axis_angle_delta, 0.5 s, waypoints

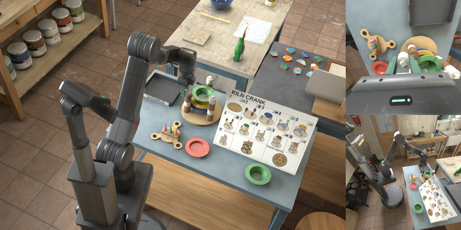R 571 -188 190, 0 0 -100, 97 -23 0, 33. Base. Camera -767 -372 1531, 65 12 -75, 21 -98 3

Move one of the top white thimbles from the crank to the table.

position: -3.5 6.1 -9.3; rotation: -0.06 0.96 -0.27 0.1; gripper: 2.3
base: 0.0 0.0 0.0
